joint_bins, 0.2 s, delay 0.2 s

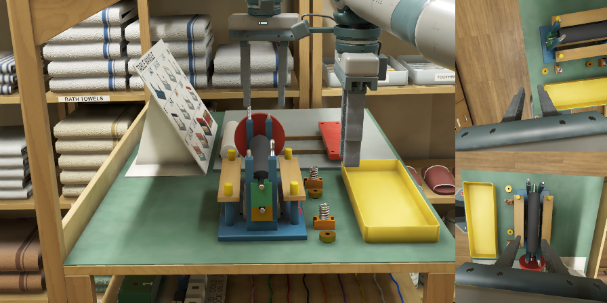R joints 97 12 -84 71 93 -98 -27, 698 -21 218, 2 1 -100, 100 -6 2, 56. L joints 94 46 -82 115 95 -98 73, 553 224 186, 4 -1 -100, 6 -100 1, 34. Torso joints 653. Base. Camera 639 1187 504, 11 -95 -31, -99 -10 -4

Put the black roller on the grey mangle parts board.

128 128 128 127 128 128 128 111 128 128 128 128 128 128 128 67 128 128 128 128
